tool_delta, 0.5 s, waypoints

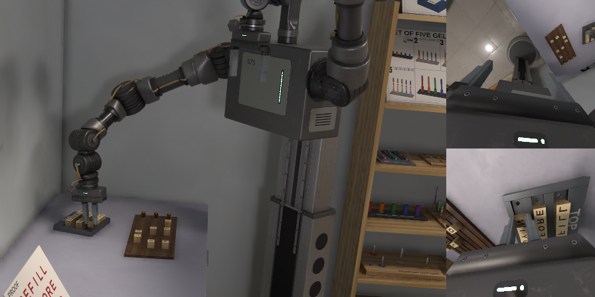R -398 771 1917, 9 100 -2, -97 10 24, 21. L 83 184 1608, 0 100 0, -64 0 77, 110. Camera 1562, 2 24 97, 100 -8 0

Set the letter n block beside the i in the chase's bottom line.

R493498506489500500515 L500501500500500499500
